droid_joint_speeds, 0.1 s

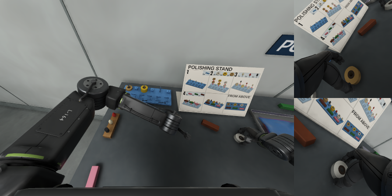R joints 106 117 -131 120 39 -43 53, 324 -513 15, 0 0 -100, 89 -45 0, 46, tips 13 9 104, 20 67 105, 6 67 105, -9 36 47, -18 35 43. L joints 84 1 -108 109 40 -72 90, 381 -148 54, 0 0 -100, -85 52 0, 68, tips 13 1 104, 20 -79 105, 6 -80 105, -8 -34 55, -18 -32 50. Torso joints 739. Base. Head 0 48. Camera 131 -3 558, 67 0 -74, 0 -100 0

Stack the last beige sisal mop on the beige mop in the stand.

[0.00, 0.00, 0.00, 0.00, 0.00, 0.00, 0.00, 0.62, 0.000, 0.022, -0.006, 0.000, 0.000, 0.000, 0.000, 0.000, 0.000, 0.000, 0.000, 0.000, 0.000, 0.000, 0.000, -0.09, -0.02, -0.07, -0.05, -0.10, 0.03, 0.03, 0.15, 0.000, 0.000, 0.000, 0.000, 0.000, 0.000, 0.000, 0.000, 0.000, 0.000, 0.000, 0.000, 0.000, 0.000, 0.000, 0.000, 0.000, 0.000, 0.00, 0.00, 0.00]
